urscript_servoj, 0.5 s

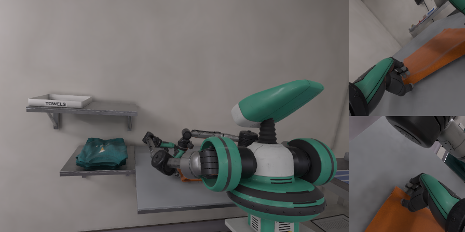R joints 103 -18 -89 61 92 -80 -10, 415 224 852, -1 -44 -90, 0 90 -44, 22, tips 15 28 124, 21 65 125, 4 65 125, -12 65 121, -28 67 109. L joints 74 29 -28 42 102 -98 -87, 628 220 849, 0 -43 -90, 0 90 -43, 25, tips 15 -26 125, 21 -66 125, 4 -66 125, -13 -66 122, -27 -68 109. Torso joints 162. Base. Camera -514 526 1354, 95 -24 -19, -22 -97 9
servoj([1.7982, -0.3175, -1.5538, 1.0733, 1.5998, -1.3963, -0.1783]) # right
rq_move(195) # right
set_thumb([0.015, 0.028, 0.124]) # right
set_index([0.021, 0.065, 0.125]) # right
set_middle([0.004, 0.065, 0.125]) # right
set_ring([-0.012, 0.065, 0.121]) # right
set_little([-0.028, 0.067, 0.109]) # right
servoj([1.2944, 0.5070, -0.4930, 0.7265, 1.7805, -1.7054, -1.5100]) # left
rq_move(189) # left
set_thumb([0.015, -0.026, 0.125]) # left
set_index([0.021, -0.066, 0.125]) # left
set_middle([0.004, -0.066, 0.125]) # left
set_ring([-0.013, -0.066, 0.122]) # left
set_little([-0.027, -0.068, 0.109]) # left
set_torso([0.162])
set_base([0.000, 0.000, 0.0000])

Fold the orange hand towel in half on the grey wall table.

servoj([1.8273, -0.3008, -1.4822, 1.0914, 1.6161, -1.3733, -0.1815]) # right
rq_move(175) # right
set_thumb([0.014, 0.024, 0.124]) # right
set_index([0.021, 0.069, 0.125]) # right
set_middle([0.004, 0.069, 0.125]) # right
set_ring([-0.013, 0.070, 0.121]) # right
set_little([-0.028, 0.072, 0.109]) # right
servoj([1.3568, 0.5412, -0.5130, 0.7837, 1.7359, -1.7451, -1.4282]) # left
rq_move(174) # left
set_thumb([0.015, -0.023, 0.124]) # left
set_index([0.021, -0.069, 0.125]) # left
set_middle([0.004, -0.069, 0.125]) # left
set_ring([-0.013, -0.070, 0.122]) # left
set_little([-0.028, -0.071, 0.109]) # left
set_base([0.000, 0.000, -0.0001])
